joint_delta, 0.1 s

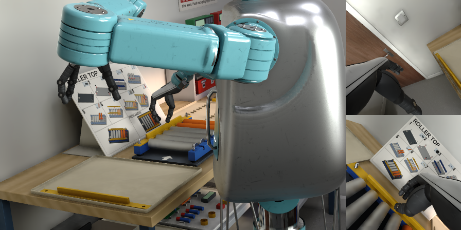R joints -13 45 33 98 51 -62 -3, 387 -576 93, 7 0 -100, 97 -25 6, 22, tips 15 29 124, 21 66 126, 4 65 125. L joints 110 33 -85 129 71 -95 93, 412 89 336, 0 0 -100, -100 0 0, 96, tips 15 12 123, 21 -106 124, 4 -106 125. Torso joints 363. Base. Camera -1 1318 623, 18 -95 -26, -98 -16 -8

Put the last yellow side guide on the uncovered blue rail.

R502521478551535469484499t500500500i500500500m500500500 B500500500
